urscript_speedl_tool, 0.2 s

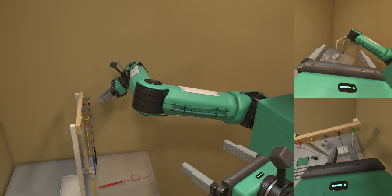R -207 571 1095, -79 60 -9, -11 1 99, 36. L 123 353 424, -60 7 80, 80 1 60, 110. Camera 1895, 0 46 89, 100 0 0

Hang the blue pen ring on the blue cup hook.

speedl(in_tool([0.007, -0.009, 0.111, 0.18, 0.07, -0.11]), a=5) # right
rq_move(172) # right
speedl(in_tool([0.000, 0.000, 0.000, 0.00, 0.00, 0.00]), a=5) # left
rq_move(0) # left
